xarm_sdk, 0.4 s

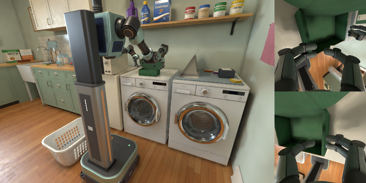R 678 -210 937, 21 34 -92, 12 -94 -32, 25, tips 0 -21 129, 12 21 131, -12 21 130. L 653 -17 959, 5 -59 -80, -11 -80 59, 16, tips 0 17 130, 12 -16 130, -12 -16 131. Base. Camera -686 -680 1195, 82 45 -35, 47 -88 -3
right.set_servo_cartesian([677.8, -210.2, 936.7, -160.8, -14.0, 2.7])
right.set_gripper_position(168)
right.move_thumb(0.0, -21.3, 129.3)
right.move_index(11.5, 20.8, 130.7)
right.move_middle(-11.5, 20.5, 130.4)
left.set_servo_cartesian([652.8, -17.4, 959.1, 143.9, -5.9, -3.7])
left.set_gripper_position(109)
left.move_thumb(0.0, 17.2, 129.8)
left.move_index(11.5, -15.9, 130.1)
left.move_middle(-11.5, -16.2, 131.0)
base.move(0.0, 0.0, 0.0)

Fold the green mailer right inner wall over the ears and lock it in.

right.set_servo_cartesian([661.1, -195.3, 940.0, -162.0, -6.2, 2.8])
right.set_gripper_position(115)
right.move_thumb(0.0, -17.6, 129.3)
right.move_index(11.5, 16.2, 130.6)
right.move_middle(-11.5, 16.1, 130.3)
left.set_servo_cartesian([652.6, -16.7, 959.1, 143.9, -5.9, -3.7])
left.set_gripper_position(111)
left.move_thumb(0.0, 17.3, 129.8)
left.move_index(11.5, -16.0, 130.0)
left.move_middle(-11.5, -15.9, 130.9)
base.move(-0.1, 0.0, 0.0)
